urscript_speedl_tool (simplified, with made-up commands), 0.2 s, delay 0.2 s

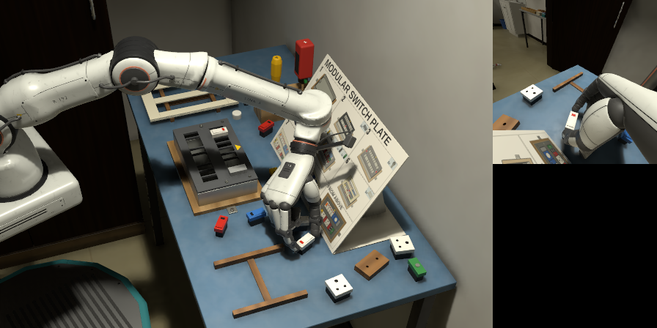R 127 1115 974, 25 91 -33, -74 -4 -68, 26, tips 21 34 177, 22 100 178, 9 61 105, -14 57 94, -30 55 85. Base. Camera 1155, 0 67 74, 100 1 0

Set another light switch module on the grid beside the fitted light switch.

speedl(in_tool([0.002, 0.001, -0.009, 0.00, 0.00, 0.00]), a=5)
rq_move(241)
set_thumb([0.000, 0.022, -0.010])
set_index([0.004, -0.027, -0.009])
set_middle([0.000, 0.000, 0.000])
set_ring([0.000, 0.000, -0.005])
set_little([-0.002, 0.000, -0.005])
set_base([0.000, 0.000, 0.00])
